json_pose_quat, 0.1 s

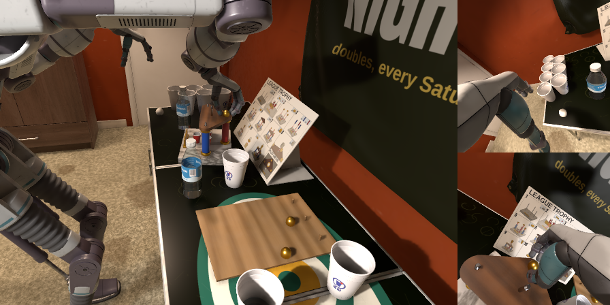R 641 170 177, 2 -1 -100, 100 -6 2, 30, tips 20 33 152, 33 82 154, 8 84 153. L 314 581 284, 2 2 -100, -87 -50 -3, 119, tips 21 14 152, 30 -130 154, 6 -130 154. Base. Camera 333 -846 624, 26 81 -52, 96 -28 5
{"right": {"position": [0.641, 0.170, 0.177], "rotation": [0.011, 0.728, 0.685, 0.004], "gripper": 0.030, "thumb": [0.020, 0.033, 0.152], "index": [0.033, 0.082, 0.154], "middle": [0.008, 0.084, 0.153]}, "left": {"position": [0.314, 0.581, 0.284], "rotation": [0.013, -0.866, 0.500, -0.004], "gripper": 0.119, "thumb": [0.021, 0.014, 0.152], "index": [0.030, -0.130, 0.154], "middle": [0.006, -0.130, 0.154]}, "base": [0.000, 0.000, 0.000]}

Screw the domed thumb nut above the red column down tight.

{"right": {"position": [0.640, 0.169, 0.177], "rotation": [0.004, 0.537, 0.844, 0.006], "gripper": 0.032, "thumb": [0.021, 0.032, 0.153], "index": [0.034, 0.084, 0.154], "middle": [0.009, 0.085, 0.154]}, "left": {"rotation": [0.013, -0.866, 0.500, -0.003]}}
